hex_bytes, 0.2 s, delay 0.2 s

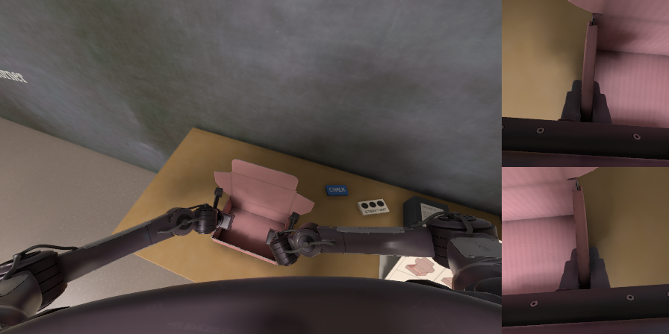R 121 769 218, 15 90 41, 94 0 -34, 9. L -103 770 300, 15 90 41, 94 0 -34, 9. Base. Camera 803, 0 82 57, 100 0 0

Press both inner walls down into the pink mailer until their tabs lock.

7DB80784180580B800EDD7D58018407FE7FE80BEDE800800800
